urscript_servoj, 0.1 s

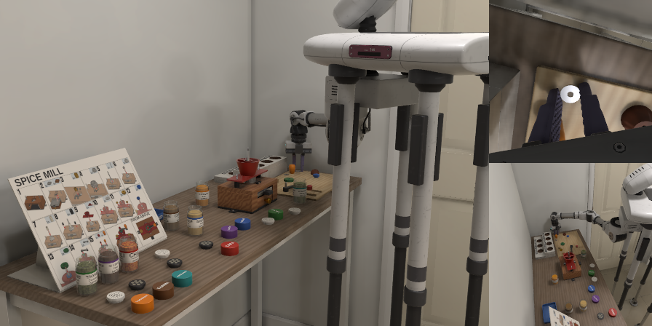R joints 62 86 -93 61 -92 85 -140, 796 -343 20, 0 0 -100, -66 -75 0, 21. Torso joints 685. Base. Camera -942 1361 620, 76 -61 -23, -63 -78 0
servoj([1.0845, 1.4942, -1.6282, 1.0609, -1.6103, 1.4843, -2.4456])
rq_move(206)
set_torso([0.685])
set_base([0.000, 0.000, 0.0000])

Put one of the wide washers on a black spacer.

servoj([1.0862, 1.4972, -1.6265, 1.0639, -1.6084, 1.4865, -2.4444])
rq_move(255)
set_base([0.000, 0.000, -0.0001])
